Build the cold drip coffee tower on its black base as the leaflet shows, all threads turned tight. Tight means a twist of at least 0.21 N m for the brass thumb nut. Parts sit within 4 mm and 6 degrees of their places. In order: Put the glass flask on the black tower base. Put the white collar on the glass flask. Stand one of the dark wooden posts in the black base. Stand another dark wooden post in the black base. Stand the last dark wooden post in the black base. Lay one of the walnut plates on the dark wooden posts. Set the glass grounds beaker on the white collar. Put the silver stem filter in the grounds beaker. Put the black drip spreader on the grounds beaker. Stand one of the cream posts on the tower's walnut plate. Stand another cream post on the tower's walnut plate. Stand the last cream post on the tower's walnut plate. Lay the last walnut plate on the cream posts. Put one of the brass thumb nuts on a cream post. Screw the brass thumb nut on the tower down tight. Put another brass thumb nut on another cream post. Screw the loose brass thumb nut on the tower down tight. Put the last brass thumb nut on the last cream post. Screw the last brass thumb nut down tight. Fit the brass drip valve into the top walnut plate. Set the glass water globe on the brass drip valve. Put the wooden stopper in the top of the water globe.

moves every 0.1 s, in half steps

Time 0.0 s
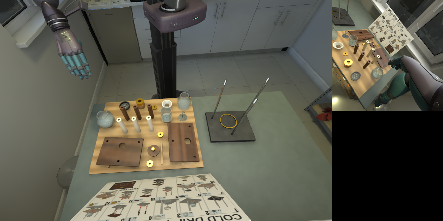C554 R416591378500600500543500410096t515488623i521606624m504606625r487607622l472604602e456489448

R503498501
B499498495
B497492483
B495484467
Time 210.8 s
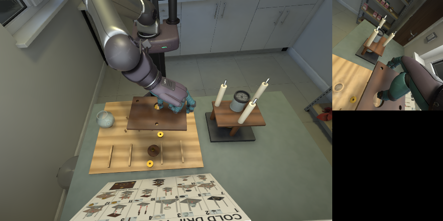C554 R505598327499600499599501486072t515504625i524590626m507592625r490542556l478542551e441539408

R643456536
R641454534499498499500
R641454534
R641454534497496500500
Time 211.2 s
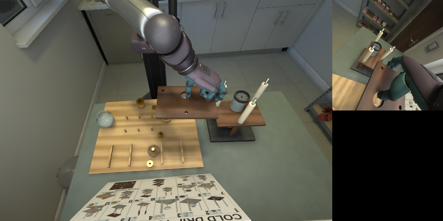C554 R528591332499600499599501488072t515504625i524590626m507592625r490542556l478542551e452535407

R641456534
R643456536
R641456534e593502489
R640454536499498501500
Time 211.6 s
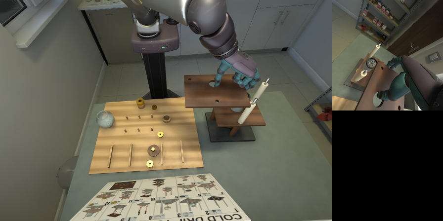C554 R551584337499600498599501489072t515504625i524590626m507592625r490542556l478542551e467533406

R637456536
R634458536497496500500
R622474532
R600496527
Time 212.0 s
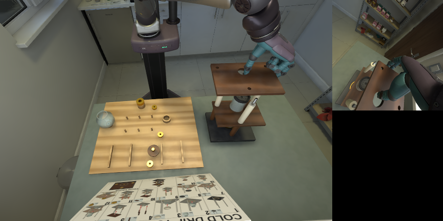C554 R573578342499600498600501491072t515504625i524590626m507592625r490542556l478542551e483535405

R569530519
R541556513
R517562506
R506554506
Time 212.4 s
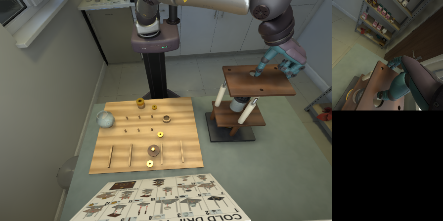C554 R582585344499600497600501491072t515504625i524590626m507592625r490542556l478542551e489538404

R500530503
R499514504
hold
hold
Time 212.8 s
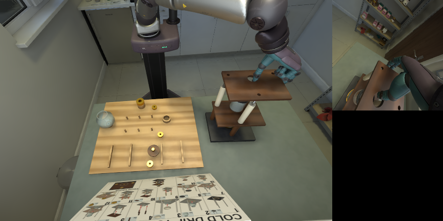C554 R583589344499600497600501491072t515504625i524590626m507592625r490542556l478542551e488539403

hold
hold
hold
R494498503
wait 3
